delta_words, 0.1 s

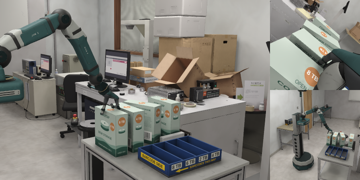R -130 465 1735, -4 100 6, 82 0 58, 72, tips 15 -12 123, 16 105 124, 6 44 75. Base. Camera 696, 0 19 98, 100 -1 0

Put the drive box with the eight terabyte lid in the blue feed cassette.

R up 1 tipaway 0 close 2t500502501i500497501m500500500
